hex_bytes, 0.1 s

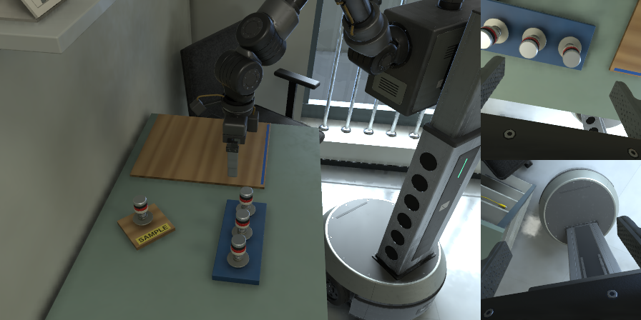R 419 541 1391, 0 100 0, 85 0 53, 110. L 5 599 745, 0 100 0, 12 0 99, 110. Base. Camera 1616, 2 64 77, 100 -2 0

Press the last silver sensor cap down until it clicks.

done
